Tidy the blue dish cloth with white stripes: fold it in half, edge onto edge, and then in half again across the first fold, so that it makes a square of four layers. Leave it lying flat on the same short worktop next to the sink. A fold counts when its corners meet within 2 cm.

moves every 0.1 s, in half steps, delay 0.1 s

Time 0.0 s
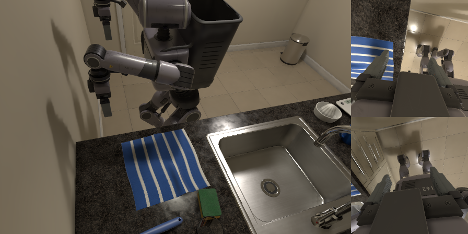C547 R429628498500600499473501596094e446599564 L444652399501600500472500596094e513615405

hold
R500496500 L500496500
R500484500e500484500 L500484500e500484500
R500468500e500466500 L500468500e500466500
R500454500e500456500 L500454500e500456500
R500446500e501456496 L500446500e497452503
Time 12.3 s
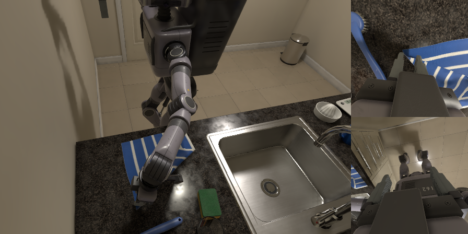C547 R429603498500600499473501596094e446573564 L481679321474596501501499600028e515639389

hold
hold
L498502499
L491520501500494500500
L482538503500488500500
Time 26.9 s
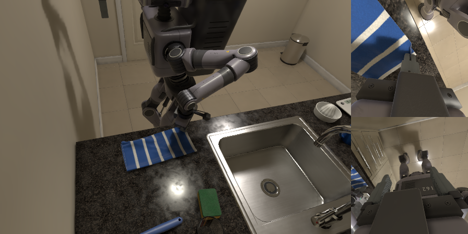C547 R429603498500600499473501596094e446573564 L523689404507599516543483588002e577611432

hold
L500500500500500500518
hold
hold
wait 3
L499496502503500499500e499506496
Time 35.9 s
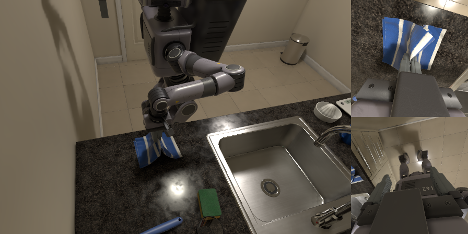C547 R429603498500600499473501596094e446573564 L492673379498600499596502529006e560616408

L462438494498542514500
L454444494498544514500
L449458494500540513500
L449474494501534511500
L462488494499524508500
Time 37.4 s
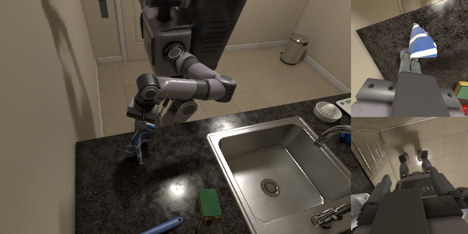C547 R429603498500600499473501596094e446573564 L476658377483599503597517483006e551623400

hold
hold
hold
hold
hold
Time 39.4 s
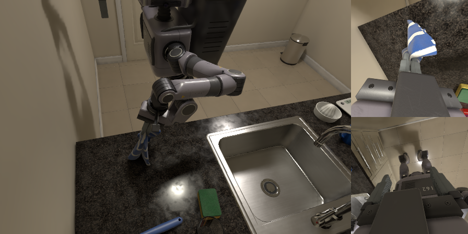C547 R429603498500600499473501596094e446573564 L483661374469595498593530481006e561621408

L547528486493502527500
L547528484498502525500
L547530484503504524500
L547532484504504527500
L547536484504504527500
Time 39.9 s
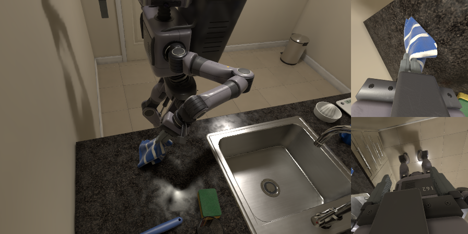C547 R429603498500600499473501596094e446573564 L496668370447585498583552478006e576629422

L549538484505504525500
L549540484509502524500
L547540484514502521500
L547540484515502518500
L547542484515502513500
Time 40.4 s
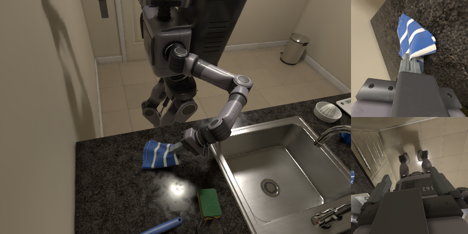C547 R429603498500600499473501596094e446573564 L509678366429570506568571481005e580642428

L542538486512502508500e487552494
L535534488511500504500e482564492
L526526491508500502500e482554492
L516516495506500502500e487532494
Le493514496
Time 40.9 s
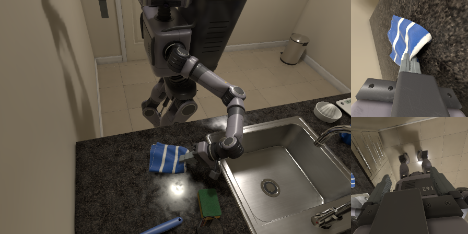C547 R429603498500600499473501596094e446573564 L519687363424564513563577488005e576656427

hold
L500500500
hold
L502500501
L506498500
L515496499500496500500
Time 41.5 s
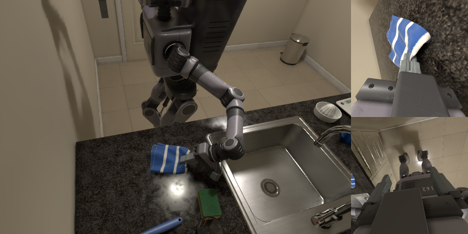C547 R429603498500600499473501596094e446573564 L519687363424564513563577489005e575658426

L527496496500494500500
L535498496500492500500e503510509
L537504497500492500500e500520513
L535508496500492500500e497524510
L527508496500494500500e496518505
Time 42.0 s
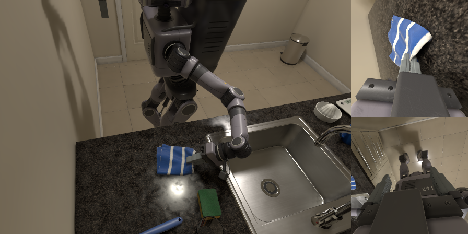C547 R429603498500600499473501596094e446573564 L526687362424564509564577492005e576659429

L516506497e497512503
L506502500e497506501
hold
hold
hold
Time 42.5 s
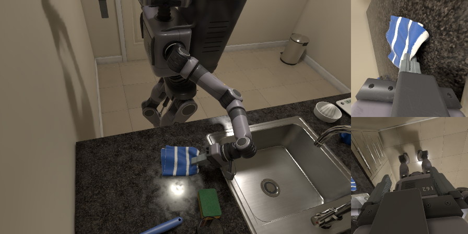C547 R429603498500600499473501596094e446573564 L530688362423564507564577494005e575662430

L500500500501500498523
hold
hold
hold
hold
hold
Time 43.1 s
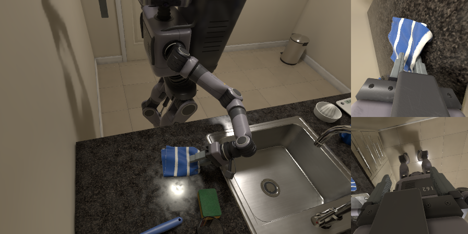C547 R429603499500600499473501596094e445573564 L530687362424564507564577493026e575662429

L509510499501498496511
L516506497502496494500
L529506495506492487513
L538500491506486481500
L547496490507484477500
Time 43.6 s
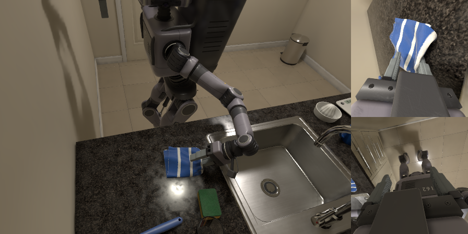C547 R429603499500600499473501596094e445573564 L532685361425566505566575495044e576660430

L551482491507484477500
L542468494505488478540
L521460498502496482540
L491450503499502477519
L459430510498506468500
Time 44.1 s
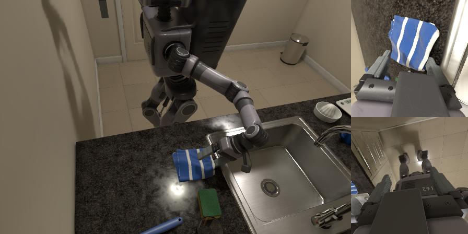C547 R429603499500600499473501596094e446573564 L543679359439579501579561506086e579651430

L431424518498508461500
L411434522496510459500
L402450525496510459500
L397462526497510457500
L400470525498508460500e443438436
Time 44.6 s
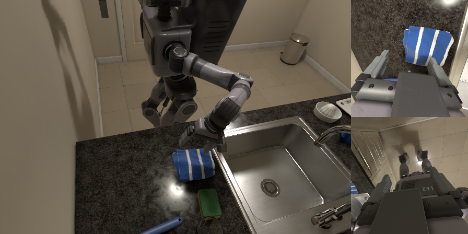C547 R429603498500600499473501596094e446573564 L524662364470595501595530499094e576634422

L409478521496506465500e441428448
L430486515498506474500e448432465
L453494510499504483500e459450476
L473498504501502492500e476472488
hold
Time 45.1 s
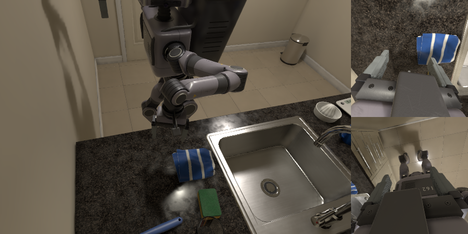C547 R429603498500600499473501596094e446573564 L503657369499600500600501493094e562618410

hold
hold
L500500500
L498502499499500497460
L493508496499498489460
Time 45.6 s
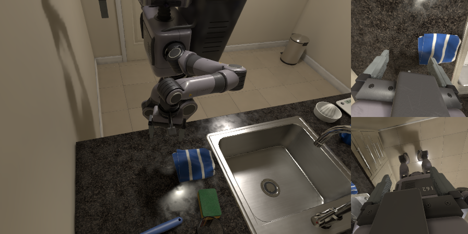C547 R429603498500600499473501596094e446573564 L502657369500600500600500492094e561616409

L486516491500494479460e460486475
L481534479503490465500e433482460
L479548472503488453500
L484550472501488452500
L492540479501490465500
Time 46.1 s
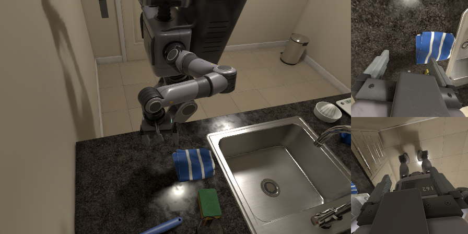C547 R429603499500600499473501596094e446573564 L498664365525597502597475498094e548615400

L500526487499494477500e459530476
L501520490500496481463e465512485
L499520489500494479500e462500488
L498522487500494479500e457496488
L497524489500496479500e455496490
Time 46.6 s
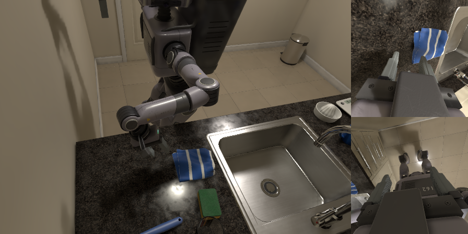C547 R429603498500600499473501596094e446573564 L498672361548587506587451505050e534622393

L501526490500494479500e456488494
L506528489501494477500e449484494
L507530490502494475500e439482495
L507532490502494473500e431482499
L509528492502494475500e437490501
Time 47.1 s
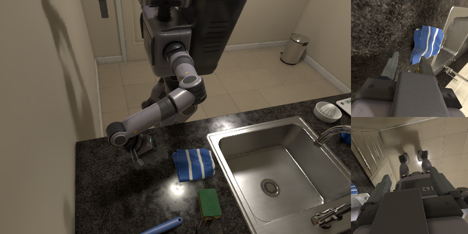C547 R429603498500600499473501596094e446573564 L499679358565575510575434509050e521618391

L513522498500496479500e453494502
L513514500500496487500
hold
hold
L500500500500500500476
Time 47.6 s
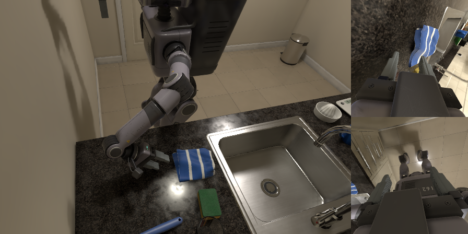C547 R429603498500600499473501596094e446573564 L501683357575564514563423511050e510617391

L501496503495494503500e503490503
L504490506487482506500e512476508
L510484514476466515500e532460512
L516484522466452521500e548446520
L521486528461444523500e565446525
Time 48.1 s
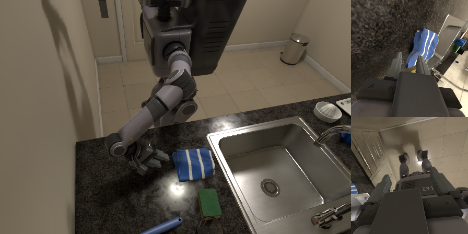C547 R429603498500600499473501596094e446573564 L502681359570570516565429527026e513612393

L522492528461442523500e572450529
L524496529460442525500
L525498527461444523500
L523500526461444523500
L521502526461444523500
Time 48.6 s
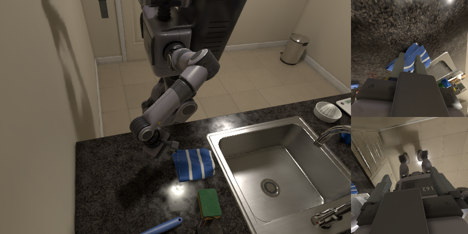C547 R429603498500600499473501596094e445573564 L508680366543589515550463578026e532598402

L524504524461442523500
L524504524461442523500
L524506522461444523500e561476564
L522508522461446523500e573498559
L519510519465450523500e570510552
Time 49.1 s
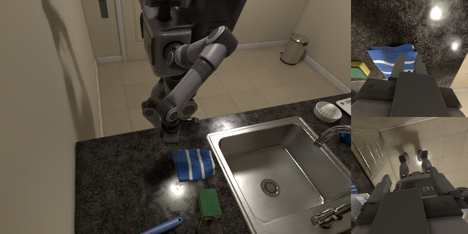C547 R429603498500600499473501596094e445573564 L514681373519598496505503600026e547587418

L517512514471456520500e554512540
L510512507479468512500e537512522
L505510504487480506500e520510509
hold
L500502500497498501500
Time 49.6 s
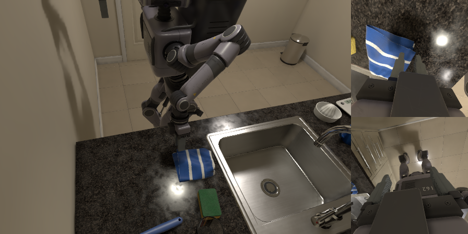C547 R429603498500600499473501596094e446573564 L517684376509597476470525592026e560590427

hold
hold
L503510499
L505522497
L505526497
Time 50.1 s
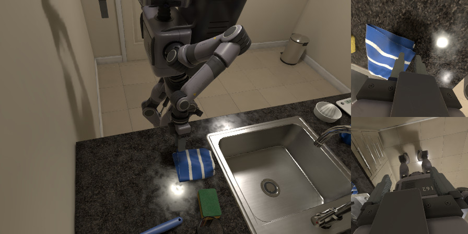C547 R429603498500600499473501596094e446573564 L518685376508596475469526591026e560590427

L503522499
L500512500
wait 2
L500500500
L501502498
L501506498
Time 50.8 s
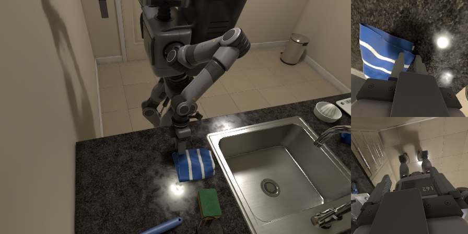C547 R429603498500600499473501596094e446573564 L518689376508596475469526591026e559591425

L500508500
L500506500
L500506500
L500500500
hold
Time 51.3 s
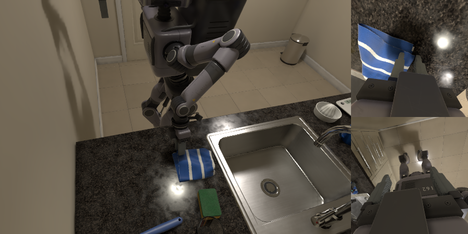C547 R429603499500600499473501596094e446573564 L518690376508596475469526591026e559592424

hold
hold
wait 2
L501500496
L502498492
L503494490
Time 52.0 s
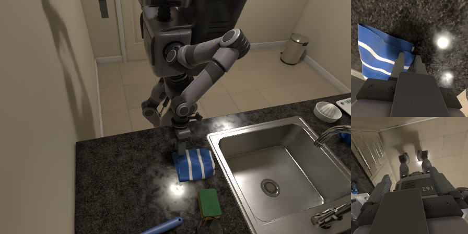C547 R429603498500600499473501596094e446573564 L518690375508596475469526591026e559592424

L504492489
L503492490
L502494492
hold
L501498498
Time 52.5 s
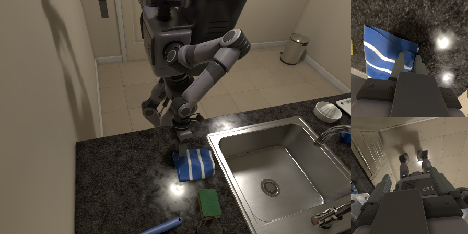C547 R429603498500600499473501596094e446573564 L519689373508597475469526591026e559592424

hold
hold
L500504500510500503500
L499506497519500506494
L498508499519500506500
L499506504515500505490
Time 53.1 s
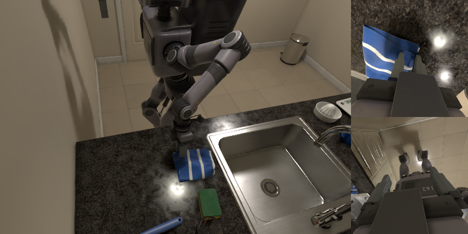C547 R429603498500600499473501596094e446573564 L519689372506598482468519593026e560594423

L498504506511500504490
L496502507510500503490
L498502508506500502492
L498500506502500501492
L498500506500500500492
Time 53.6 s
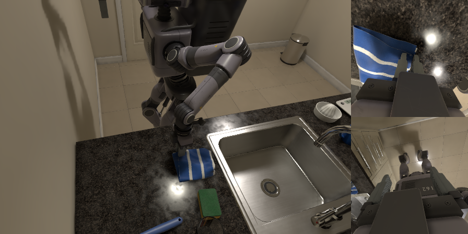C547 R429603498500600499473501596094e446573564 L518690374503600492468509594016e561597421

L498500506
hold
hold
hold
L500498500
L496490499
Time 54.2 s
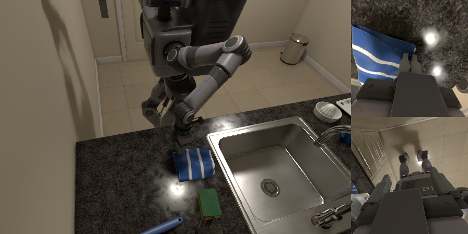C547 R429603498500600499473501596094e446573564 L518690375503600492468509594008e561597422

L493482496
L488478492
L480480489
L474484490
L473488487
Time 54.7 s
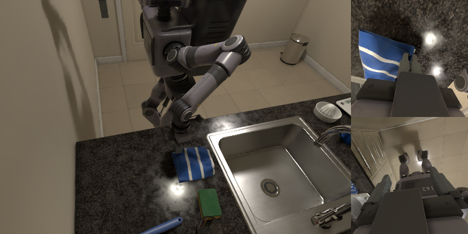C547 R429603498500600499473501596094e446573564 L515685373503600492468508594008e561596421

L476494488
L482498492
hold
hold
hold
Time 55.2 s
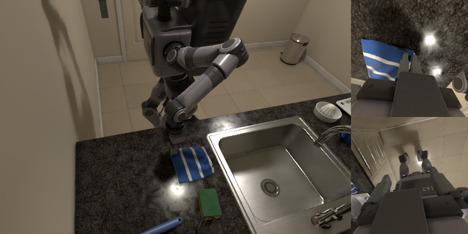C547 R429603498500600499473501596094e446573564 L510684371503600492468509594008e558597418

hold
L502508501506500502500
L506516502511500504500
L508520502511500506500
L508518502510500503510
L503510503
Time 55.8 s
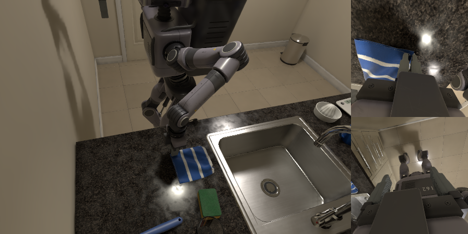C547 R429603498500600499473501596094e446573564 L511687372500600499467501595008e559599417

hold
hold
hold
hold
L500500500500500500506
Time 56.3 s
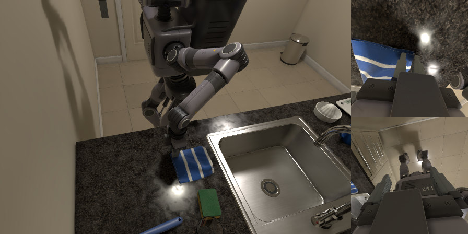C547 R429603498500600499473501596094e446573564 L512688372500600500468500595018e559600416

L503494499
L503486497500500500508
L502482494
L502482492
L505486491
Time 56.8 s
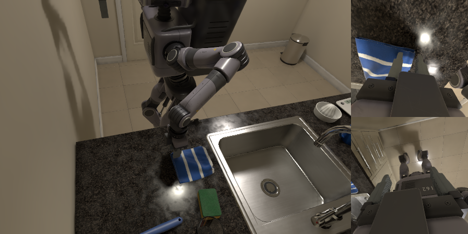C547 R429603498500600499473501596094e446573564 L512685371500600500468500595032e559600417

L505492491
L504496495
hold
hold
L500508500500502500497
L502520501500508500500
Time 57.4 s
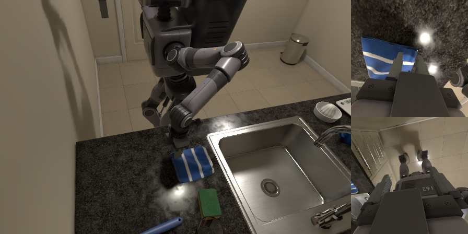C547 R429603498500600499473501596094e446573564 L513684370500600500468500595032e559600417

L501530503500510500500
L501530503
L501524503
L500518500
L500512500
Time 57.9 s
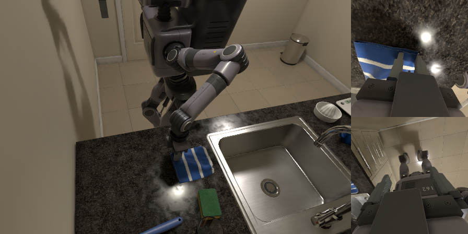C547 R429603498500600499473501596094e446573564 L513690370500600500472500596029e559602415

L500508500
hold
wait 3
L499506502502500501490
L499506504502500501490
L498506508502500501490
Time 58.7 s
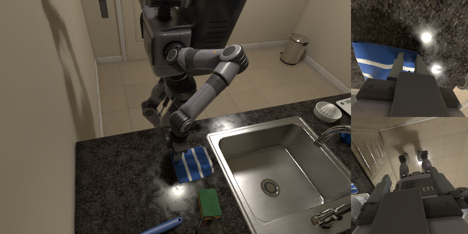C547 R429603499500600499473501596094e445573564 L513691370500600500472500596029e559602415

L497506510502500501490
L497506510502500501490
L498506508
L498506508502500501495
L497506510502500501495
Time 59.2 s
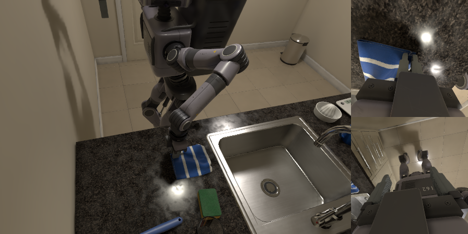C547 R429603499500600499473501596094e446573564 L513691372500600500472500596008e559601415

hold
L498506506
hold
hold
hold
L501494503499500504500
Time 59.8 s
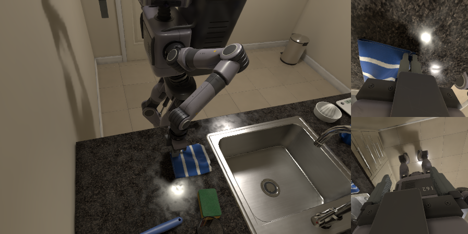C547 R429603499500600499473501596094e446573564 L512691373500600500472500596008e559601416

L501478503497500510500
L503450499494500519500
L504424495490500526500
L506414489486500529500
L505414485488500532500e554528555
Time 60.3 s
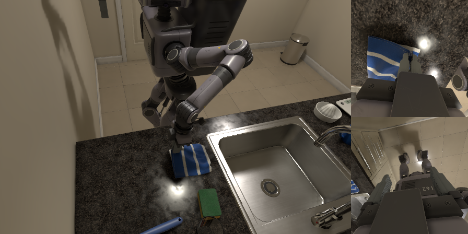C547 R429603498500600499473501596094e446573564 L513681372488599495472501596008e566600424

L507418479488502532500e554556540
L510418474488502530500e548574526
L512422470488502530500e537580510
L510424463488502530500e525580495
L510430455486502529500e511578480
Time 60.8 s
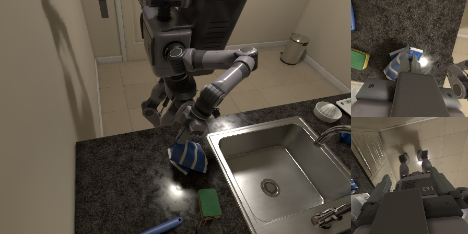C547 R429603498500600499473501596094e446573564 L515659367460590484473505596008e579615434

L510436449487500527500e498568468
L507442439491500520500e483536455
L505452432495500509500e470496448
L500466433496500501500
L497478438496500501500
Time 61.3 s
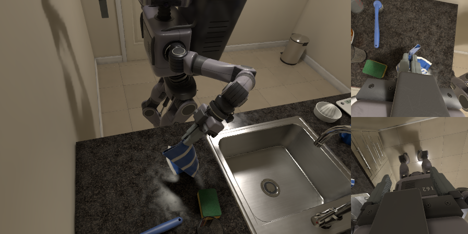C547 R429603498500600499473501596094e445573564 L517642352443579477472508596008e577627425

L496490453
L499498470498500499500
L500498487
hold
hold
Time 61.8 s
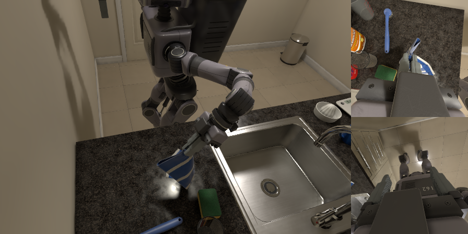C547 R429603498500600499473501596094e446574564 L517639341443578476473510596008e571625417

L500502500
hold
hold
hold
hold
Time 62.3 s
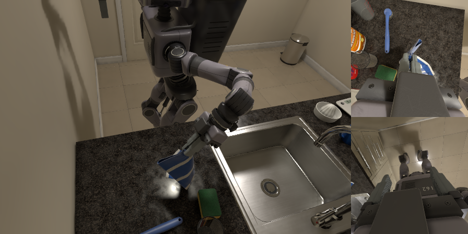C547 R429603498500600499473501596094e446574564 L517639341443578476473510596008e571625417

hold
hold
hold
hold
hold
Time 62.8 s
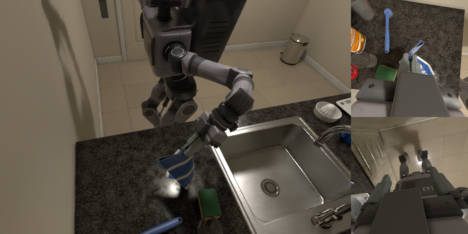C547 R429603498500600499473501596094e446574564 L517639341443578476473510596008e571625417

hold
hold
hold
hold
L500486500499500502500
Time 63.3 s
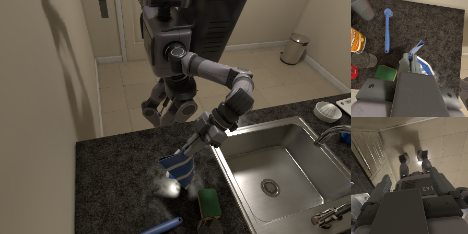C547 R429603498500600499473501596094e446574564 L517639341443578476473510596008e571625417

L503468503501500504500
L510440514503500509500
L519418525504500514500
L529412534503500516500
L535418541503502516500
